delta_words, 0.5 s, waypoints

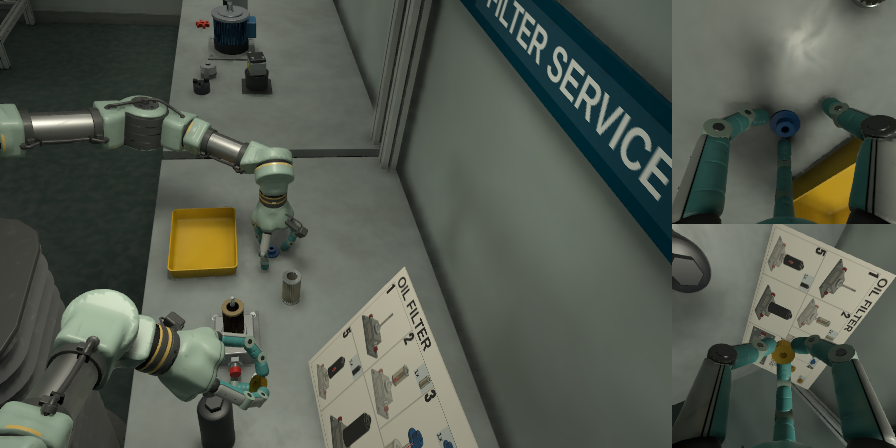R -48 692 394, 72 67 14, 68 -73 0, 20, tips 0 -18 145, 16 9 145, -15 9 145. L -63 916 876, 0 100 0, -21 0 -98, 58, tips 0 55 147, 24 -14 147, -24 -13 147. Base. Camera 931, 7 68 73, 100 -10 0

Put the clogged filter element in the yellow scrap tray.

R right 0 tipaway 0 close 15t499512495i483491490m517490490 L left 6 up 84 near 20 tipnear 5 cw 5 tipright 6 open 1t500500500i500500500m500500500
